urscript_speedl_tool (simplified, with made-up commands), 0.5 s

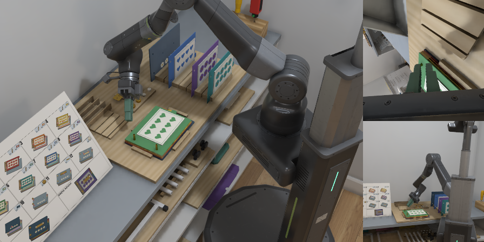R -187 1087 1146, 1 59 -81, 17 79 58, 8. Base. Camera 1961, 0 69 72, 100 1 0

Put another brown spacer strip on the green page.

speedl(in_tool([0.007, -0.023, -0.013, -0.17, -0.06, -0.17]), a=5)
rq_move(215)
set_base([0.000, 0.000, 0.000])
